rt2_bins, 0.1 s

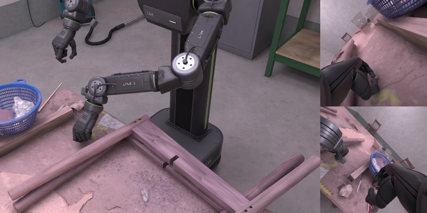R 505 -127 194, 0 0 -100, 100 9 0, 9, tips 15 24 90, 15 55 91, 5 36 62, -8 34 56, -18 33 50. L 622 65 4, 0 1 -100, -100 -9 0, 0, tips 15 -31 90, 16 -46 92, 5 -37 53, -9 -36 47, -18 -35 43. Camera 1104 818 836, -60 -50 -62, -65 76 0

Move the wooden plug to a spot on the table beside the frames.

0 128 128 128 128 128 128 227 128 128 128 128 128 128 128 128 128 128 128 128 128 128 128 128 128 127 128 128 128 255 128 128 128 128 128 128 128 128 128 128 128 128 128 128 128
